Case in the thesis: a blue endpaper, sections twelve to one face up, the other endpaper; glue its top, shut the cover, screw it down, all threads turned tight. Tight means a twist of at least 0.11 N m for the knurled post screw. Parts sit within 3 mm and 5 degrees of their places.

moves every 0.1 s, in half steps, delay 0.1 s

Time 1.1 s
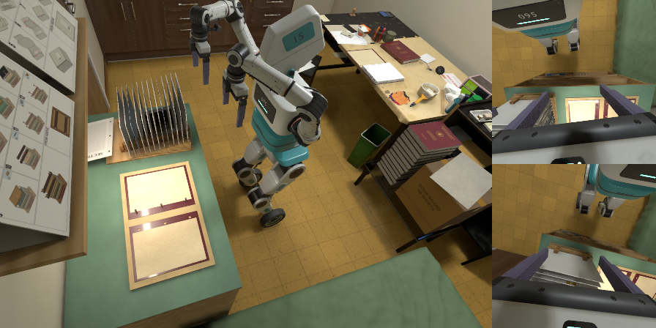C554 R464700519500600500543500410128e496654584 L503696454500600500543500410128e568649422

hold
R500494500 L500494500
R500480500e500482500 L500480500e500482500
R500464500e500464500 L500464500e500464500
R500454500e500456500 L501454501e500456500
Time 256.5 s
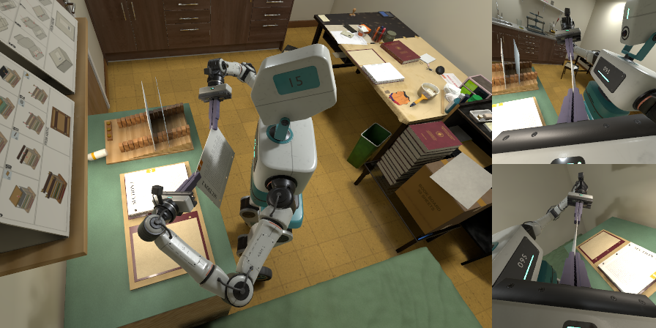C554 R485700434503545411413545520002e518710547 L475704383537530588587454479003e512712291

hold
hold
hold
L496494487
L486488463
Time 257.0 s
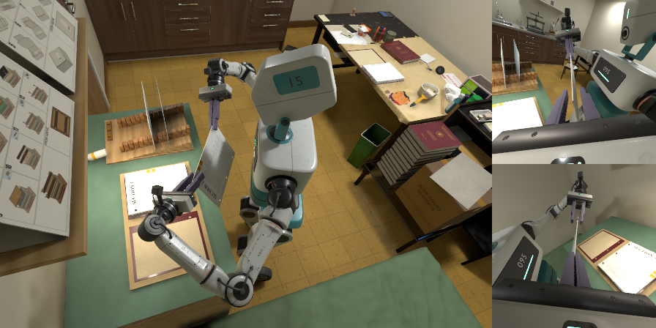C554 R485700434502546411413545521002e518710547 L475704383537530588587454479030e512712291

L474480438
L467474420
R497500509497504494500 L457498435494494506500
R490502527494512486500 L443548478487484516500
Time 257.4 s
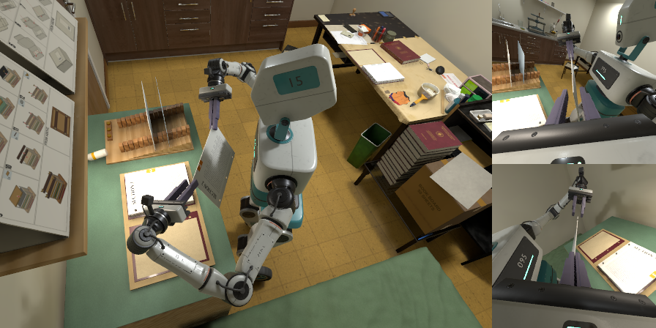C554 R485700434502546411413545521002e518710547 L470700370537529588587454479030e511711291

R479512533490522479500 L435584506480480523500
R465530524486530472500 L434596511478480526500
R455552509483532469500 L436600505478480526500
R446570495483534469500 L439600499478482526500
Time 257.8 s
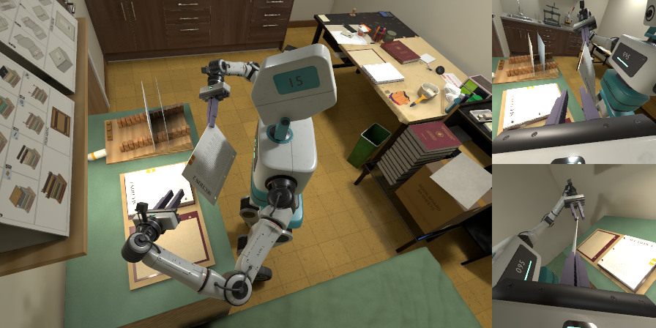C554 R480703439495539408425559530002e528711551 L457715369520545587594467496030e511712292

R445580482483534472500 L448590496480484523500e511502494
R445586476481532473500 L459568496483488517500
R447588474481532473500 L469554495485490516500
R449588472481534476500 L473550496486492514500
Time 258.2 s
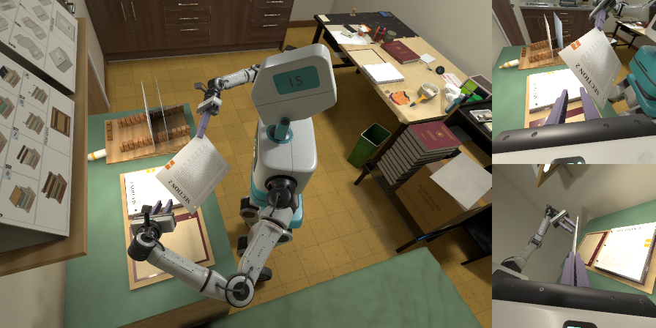C554 R468720437478529407449578536002e534716553 L445734368501558581598483511030e513714291

R450588474480534478500 L473550496486492514540
R453590476477534478500 L472550497486492514540
R459580485479532479500 L473542499489492514540
R473558490481524485500e470492493 L480532500492494511540
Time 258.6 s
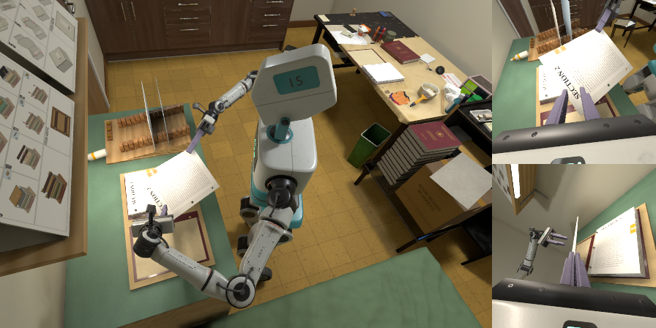C554 R457740432458519411473591533002e532724550 L439745368490566574598496517030e514715290

R479542496486518489500e467482493 L486526497492494509540
R479542502489518492500e476498490 L487524499493494507540
R472552512487522490500e489522489 L486524500494494509540
R463568526482528490500e501550484 L484526502493494510540
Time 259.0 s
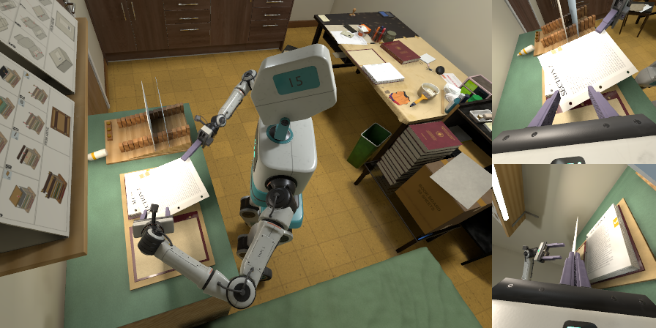C554 R451752431445514418487596525002e526722549 L435752368481569570597504522073e515716290

R462570539479528493500e511554486 L484526502492494511533
R469552543483522497500 L482524502492494511500
R479530536490514499500 L486518500494496509500
R489512517 L494510500
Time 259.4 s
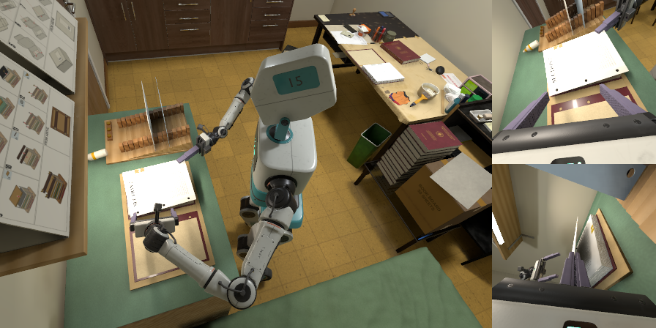C554 R444765439430506429496599513002e528732546 L431757368473571565596514526128e516717290

R497502503499502501500
R500498500
hold
R500502500
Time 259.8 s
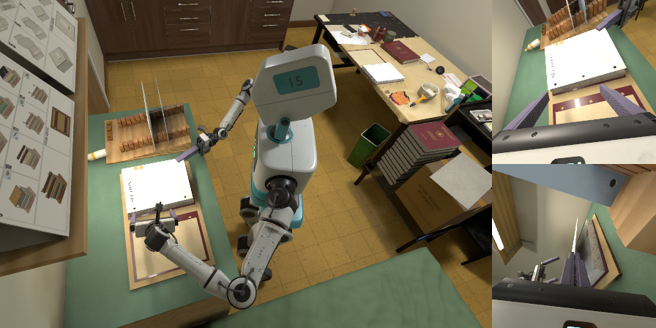C554 R443767441428505431496599512002e528733545 L431759368471571564595515526128e516717290

R503510500
R504514499499502501500
R503512497
R501508499499500501500
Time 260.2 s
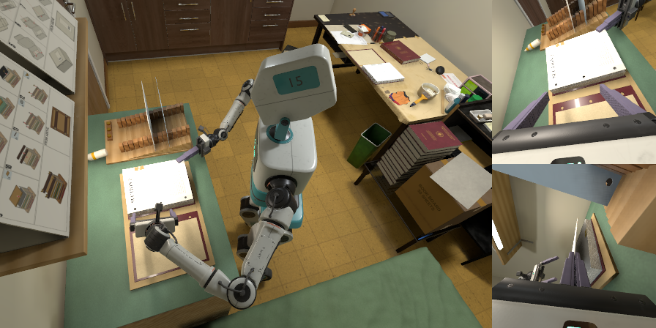C554 R443769441428505431496599512002e528734545 L431759368471571564595515526128e516717290

hold
R499502501
hold
R499500499
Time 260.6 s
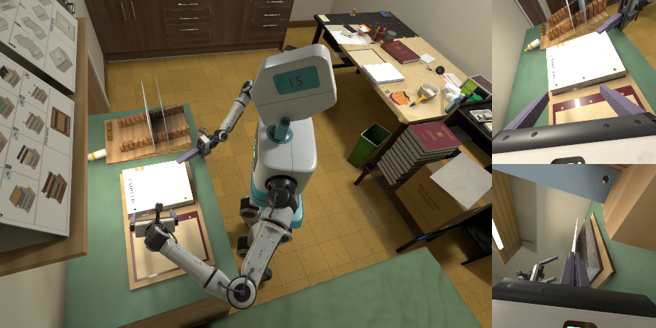C554 R443770441428504431495599511002e528735545 L431758368471571564595515526128e516717290

R501500499
hold
R501500501
hold
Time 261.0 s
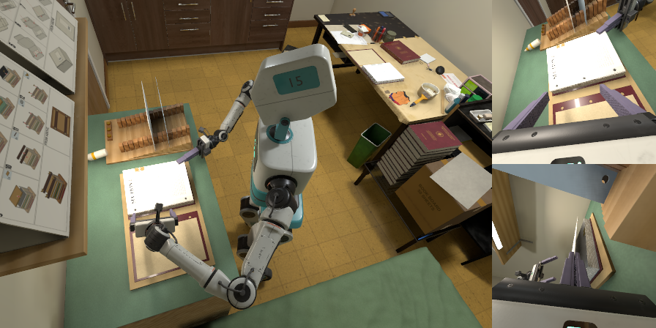C554 R443770441428505431495599512002e528735545 L431758368471571564595515526128e516717290

R500504500
hold
R500502500
hold
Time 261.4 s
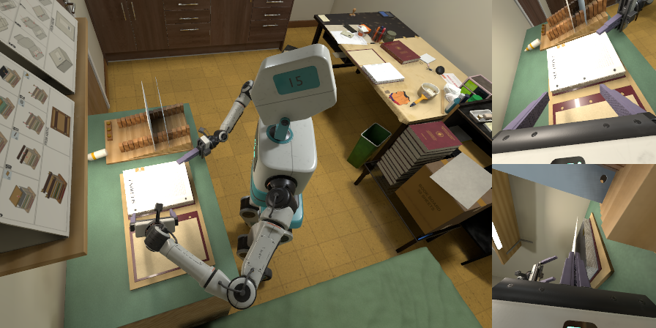C554 R443771441428505431495599511002e528735544 L431759368471571564595515526128e516717290

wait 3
R500498500
hold
R501498501
hold
R500498500
R500498500500500500522
hold
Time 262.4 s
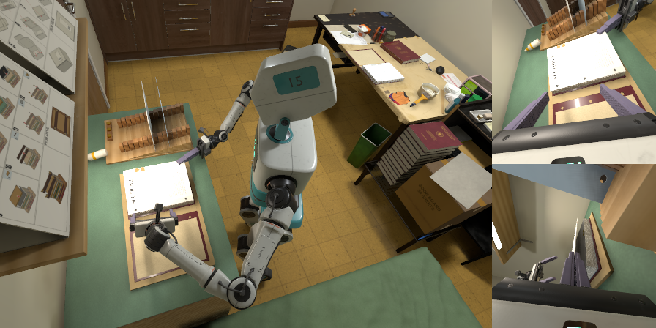C554 R443771441428505431496599512002e528735544 L431759368471571564595515526128e516717290

hold
hold
hold
hold
R513500515 L496490527503498500492
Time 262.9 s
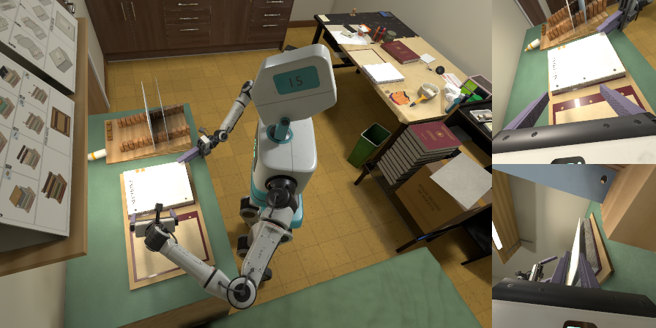C554 R443771441428505431496599512024e528735545 L431759368471571564595515526128e516717290

R524500529 L492478557507498499500
R530500535 L489466582510498498500
R529496534501500501506 L485460595514498500500
R524476532506498503500 L483456601516498498500
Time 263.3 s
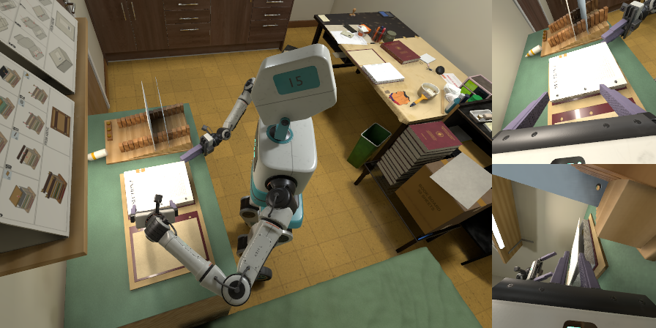C554 R448771446428505431496599512024e532732548 L429754379471569567595513528128e511718293

R521450527514494503500 L481454599516500498492
R514424508526486505500 L478456599514500500500e444500543
R508410489534480508500 L478458596514498500492
R513420479533476510500 L480462584511498500500
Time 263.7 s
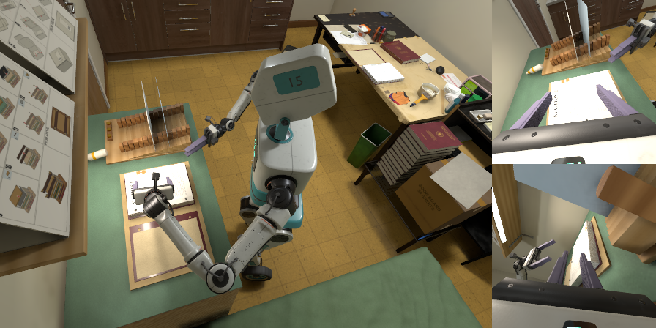C554 R452761451431511429492597522030e540721553 L425745401472561574595508530112e499720302

R520438477527476510500 L482468569510500501492
R518448479523478508500e506488503 L485472564508500500500
R524440476524472512500e503498500 L482470575510500498492
R535432473527464515500 L478464591511500500500
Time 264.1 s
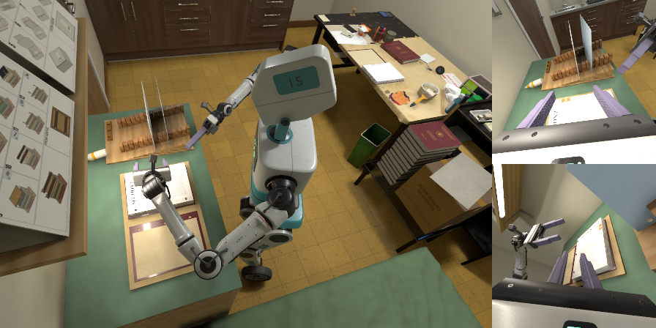C554 R455746447443524422481589541030e542714555 L422737418472556578595506531096e490720312

R541428473528460517500 L474462598513500501492
R542426480527458518500 L475462599513498501500
R542422488523456520500 L477464601513498501492
R545416494519456521500 L477466601511498500500
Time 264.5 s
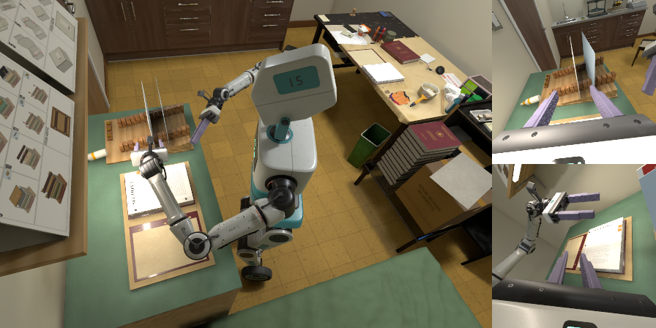C554 R464730442463536414457575550030e540712555 L417729439472549583595502531080e480719326

R548410502516456521500 L480472586508498500492
R550406509514456522500 L486480565507500501500
R551406519510458524500 L492488537504500501492
R551408528506460523500 L497494511
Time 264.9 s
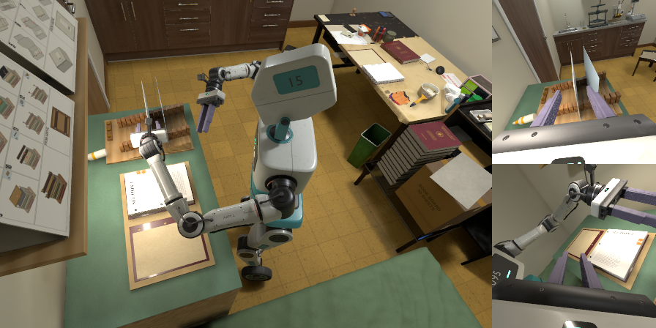C554 R474710442485543411430559540030e531710553 L413723458472543586595500531064e474717342

R546422531502466518500 L501498501501498501492
R534442525499474513500
R519468515499486507500 L499502499500500500492
hold
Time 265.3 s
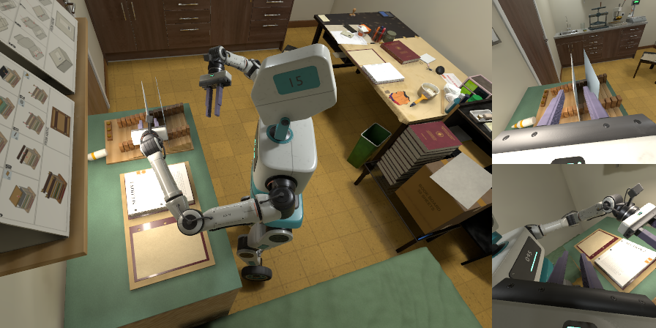C554 R484693448502545411414547522030e526707551 L413723459471542586595500532048e474717343

L500500500500500500492
hold
R499500501 L500500500500500500492
hold
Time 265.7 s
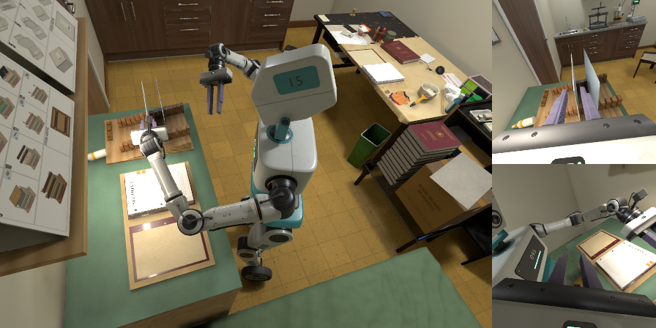C554 R485692449503544410413546520030e526707551 L413723459471542586595500532032e474717343

R500500500 L500500500500500500492
L497504509
L493510521500502500495
L488518535
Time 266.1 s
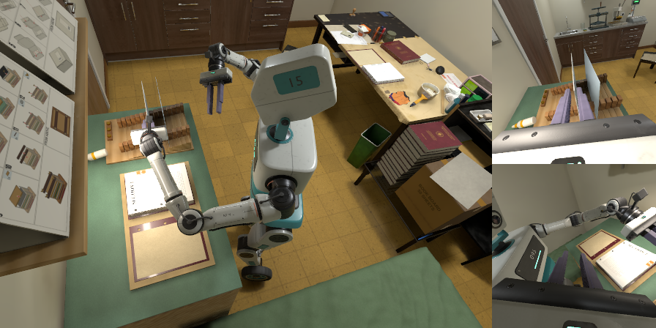C554 R485692449503544410414546520030e526707551 L412723460471542586595500532016e474717344

L483522545
L486522543
L489516534
L493510518
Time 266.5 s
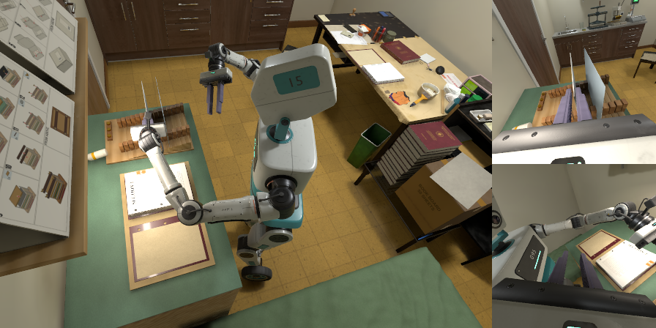C554 R485692449503544410414546520030e526707551 L410727469472543586595500531011e473718353

L497504506
hold
L500500500500500500496
hold
L500500500500500500496
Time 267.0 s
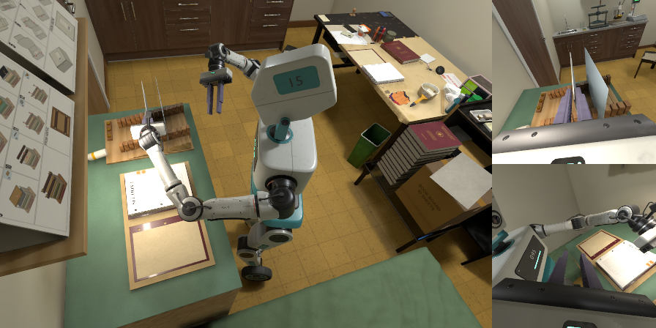C554 R485692449503544410414546520030e526707551 L409729471472543586595500531011e473718356

hold
L500500500500500500497
hold
hold
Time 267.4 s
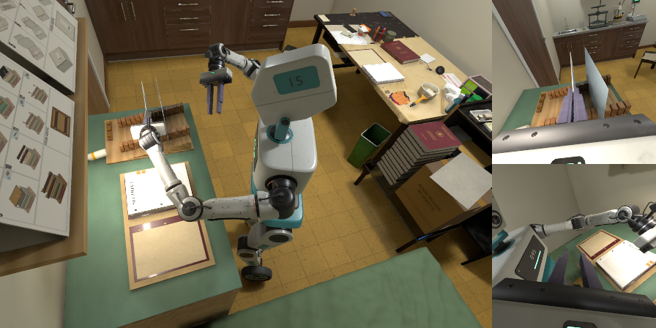C554 R485692449503544410414546520030e526707551 L409729471472543586595500531002e473718356

hold
L500480500504500501500
L500460500509500503500
L500438503511500503500
L501428499513500504500
L507424482513500504500
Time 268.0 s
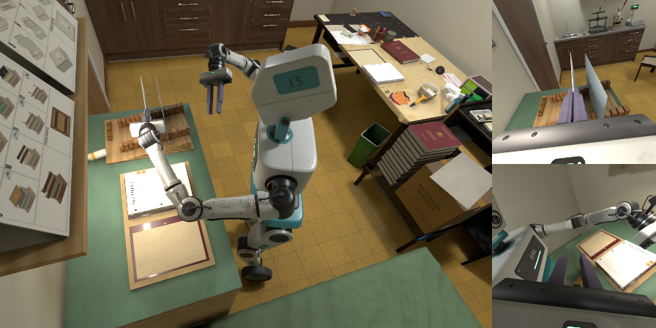C554 R485692449503544410414546520030e526707551 L409721471471538588595500531002e472716355

L514426457513500504500
L522434432513500504500
L529442419514500506500
L532450411517502505500
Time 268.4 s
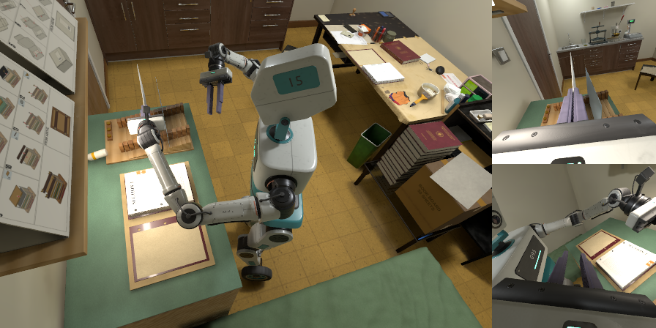C554 R485692449503544410414546520030e526707551 L411706463470530591595500532002e473714346

L532452408520502505500
L532454408521500507500
L533454406524500510500
L533456404527500510500
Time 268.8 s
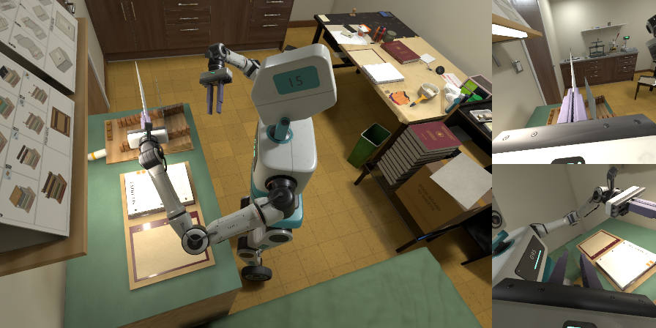C554 R485692449503544410414546520030e526707551 L418695442469516594595500531002e480720327

L532458402528502508500
L529462402517504503500
L527466404504508496500
L533470406491514489500
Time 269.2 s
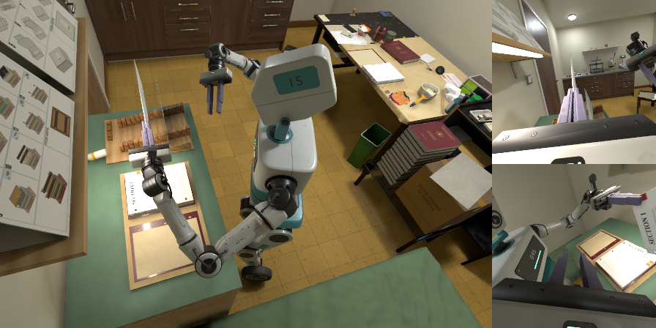C554 R485692449503544410414546520030e526707551 L425686421470498595595499530002e491728313

L543478408483518483500
L557486410480520480500
L570494417481522479500
L583510427483526480500
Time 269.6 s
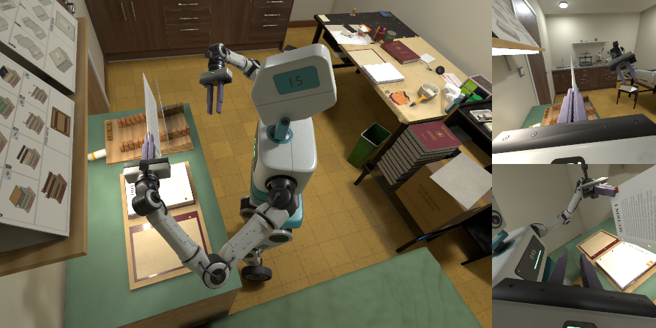C554 R485692449503544410414546520030e526707551 L434681401483513598598491518002e496720304

L590526437484528479500
L594542450484530476500
L596556462486532475500
L592568475490532473500
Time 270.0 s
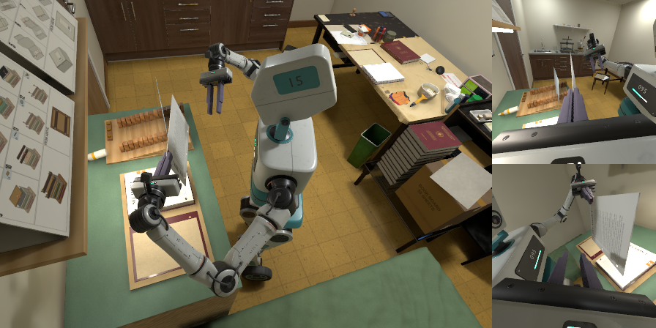C554 R485692449503544410414546520030e526707551 L454686387506527596597476501002e502716298

L585572485493530473500
L569564492494524477500
L551548497496518482500
L528526500498510490500
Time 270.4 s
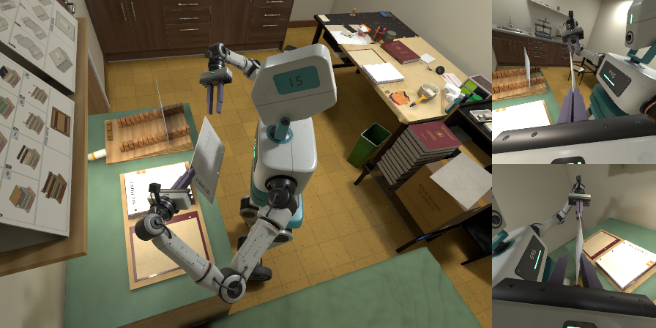C554 R485692449503544410414546520030e526707551 L471701383531530590589459483002e508720295

hold
hold
L500498500
R500502497
R501510484
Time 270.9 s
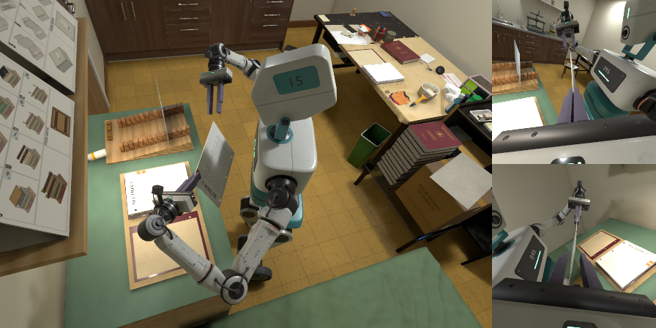C554 R485692449503544410414546520030e526707551 L475704382536530588587455480002e509722295

R501518467501498501500 L500500500501500499500
R501526450e480500492
R499528443e476504490
R502526452 Le499498499
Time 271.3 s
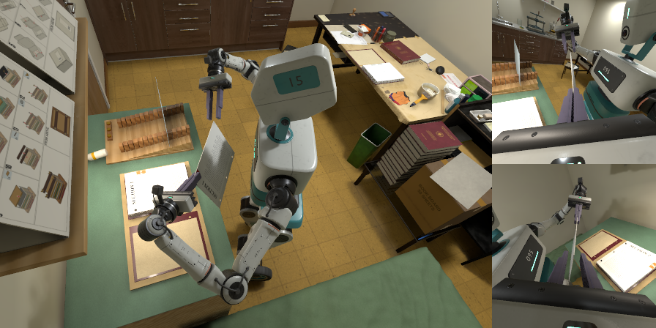C554 R485696442503545411413545520030e523708550 L475704382536530588587454480002e509721295

R502518463
R501508479
hold
hold
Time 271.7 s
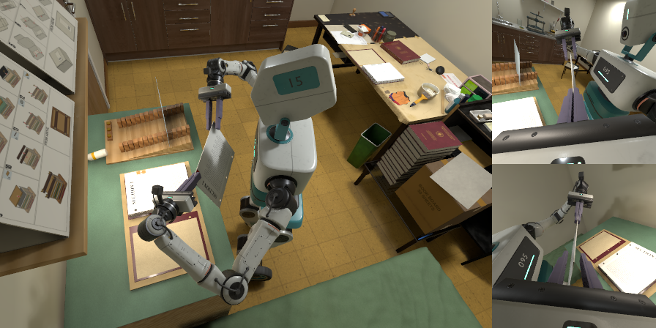C554 R485700434503545411413545520030e519708547 L475704382536530588587454480002e509721294

R500500503500500500492
hold
R500500500
R500500500500500500492
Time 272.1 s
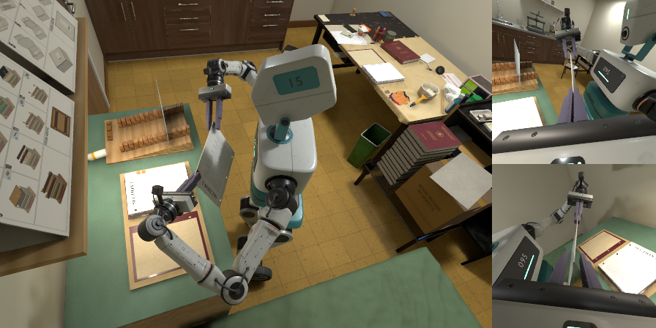C554 R485700434503545411413545520022e519708548 L475704382536530588587454480002e509721294

hold
R500500500500500500494
hold
R500500500500500500497
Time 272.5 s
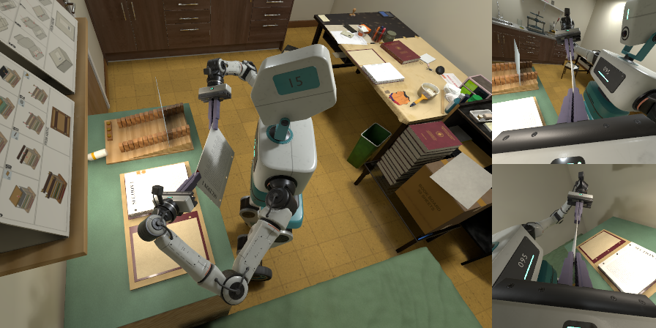C554 R485700434503545411413545520006e519708548 L475704382536530588587454480002e509721294

hold
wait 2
R500500500499500501497
hold
hold
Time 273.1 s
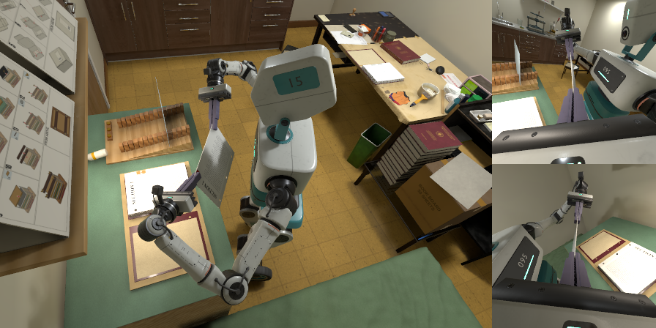C554 R485700434503545411413545520002e519708548 L475704382536530588587455480002e509721294

R500498500500500500500 L500498500500500500528
hold
R500500500
hold
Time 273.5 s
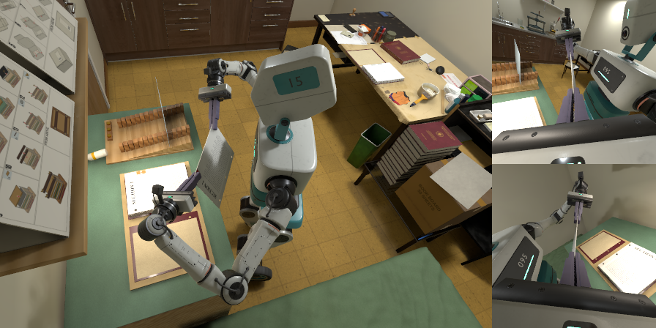C554 R485700434503545411413545520002e519708548 L475704382536531588587455480014e509721294

L499500496
L490494476
L480484452
L471476427
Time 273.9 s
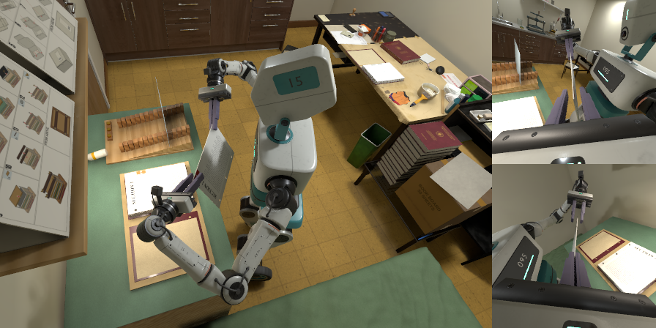C554 R485700434503545411413545520002e519708548 L474703380536530588587455480030e509721294

R496502499499502499500 L468474421
R482516493494510492500 L480484449
R462532488491520483500 L494496483
R443548484487528476500 L500500500
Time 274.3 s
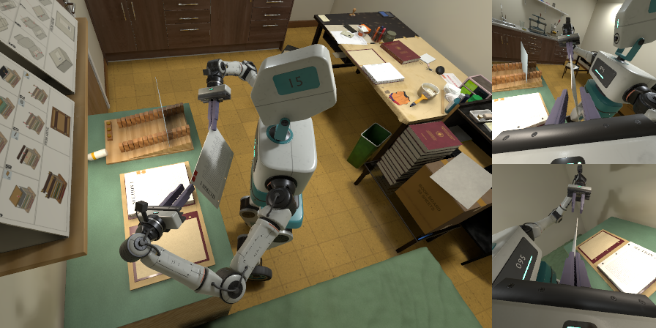C554 R483701433501544410415547522002e519709548 L468699366536530588587455480030e507718295

R433558479484534470500
R432566481483538469500
R436570485481538468500 L496508501499498501500
R442572488480536469500 L482546507489488511500
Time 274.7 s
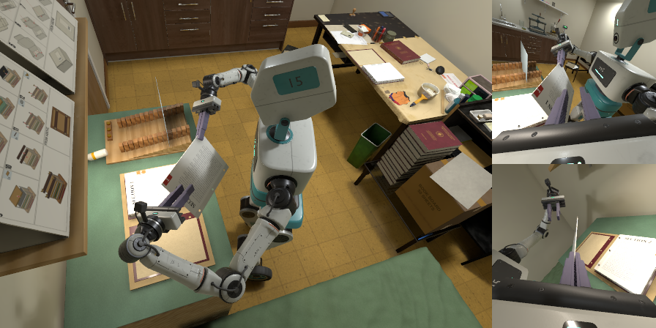C554 R469714429486535407434566535002e522714548 L468699366536530588587455480030e507718295

R445574491479536471500 L463588514480476520500
R453576493476534471500 L453606513476474524500
R460578495474534469500 L446606509476476524500
R465580499473534471500 L441602506476478524500
